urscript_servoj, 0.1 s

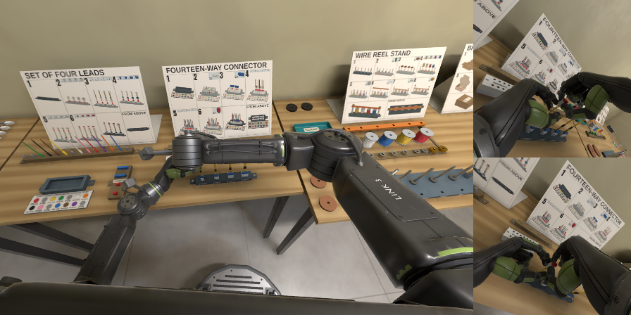R joints 72 -4 -92 89 31 -88 88, 458 147 923, 7 1 -100, 99 11 7, 0, tips 18 34 107, 19 54 108, 7 44 70, -10 41 62, -22 40 56. L joints -11 22 -2 101 112 -31 -4, 452 156 909, 28 -96 -5, -96 -28 -4, 14, tips 15 -32 125, 24 -61 126, 6 -61 126, -10 -40 66, -21 -39 60. Torso joints 459. Base. Head 3 53. Camera 97 6 1420, 60 3 -80, 5 -100 0
servoj([1.2617, -0.0740, -1.6016, 1.5539, 0.5421, -1.5320, 1.5440]) # right
rq_move(255) # right
set_thumb([0.018, 0.034, 0.107]) # right
set_index([0.019, 0.054, 0.108]) # right
set_middle([0.007, 0.044, 0.070]) # right
set_ring([-0.010, 0.041, 0.062]) # right
set_little([-0.022, 0.040, 0.056]) # right
servoj([-0.1857, 0.3829, -0.0368, 1.7656, 1.9468, -0.5382, -0.0773]) # left
rq_move(217) # left
set_thumb([0.015, -0.032, 0.125]) # left
set_index([0.024, -0.061, 0.126]) # left
set_middle([0.006, -0.061, 0.126]) # left
set_ring([-0.010, -0.040, 0.066]) # left
set_little([-0.021, -0.039, 0.060]) # left
set_torso([0.459])
set_base([0.000, 0.000, 0.0000])
set_head([0.0515, 0.9189])

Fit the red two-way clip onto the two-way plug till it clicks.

rq_move(245) # right
set_thumb([0.018, 0.030, 0.107]) # right
set_index([0.019, 0.058, 0.107]) # right
set_middle([0.007, 0.044, 0.069]) # right
set_little([-0.021, 0.040, 0.056]) # right
set_thumb([0.015, -0.031, 0.125]) # left
set_ring([-0.010, -0.040, 0.065]) # left
set_little([-0.021, -0.039, 0.059]) # left
set_base([0.000, 0.000, -0.0001])
